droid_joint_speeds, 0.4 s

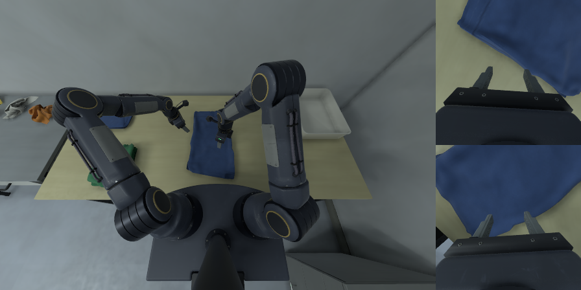R joints -29 58 -13 100 -7 29 -39, 445 -23 98, 0 7 -100, 92 -38 -3, 68. L joints 26 56 27 89 -44 38 -41, 550 196 97, 13 -26 -96, -89 -45 0, 68. Torso joints 579. Base. Head 0 62. Camera 38 1 813, 47 0 -88, 0 -100 0

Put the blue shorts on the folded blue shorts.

[0.37, 0.02, 0.16, -0.07, -0.17, -0.05, -0.62, 0.31, -0.15, -0.01, -0.10, 0.29, -0.26, -0.02, -0.13, 0.31, 0.001, 0.000, 0.000, 0.000, 0.00, 0.00]
